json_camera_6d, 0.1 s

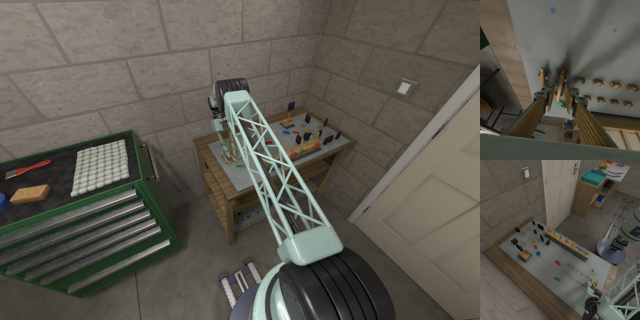R -63 -46 1217, 27 94 22, 88 -33 35, 26. Base. Camera 860, 0 -72 -70
{"arm": {"position": [-0.063, -0.046, 1.217], "rotation": [-0.397, -0.096, 0.913, 0.877, -0.333, 0.346], "gripper": 0.026}, "base": [0.000, 0.000, 0.000]}

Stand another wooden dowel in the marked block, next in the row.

{"arm": {"position": [-0.063, -0.046, 1.217], "rotation": [-0.397, -0.096, 0.913, 0.877, -0.333, 0.346], "gripper": 0.000}, "base": [0.000, 0.000, 0.000]}
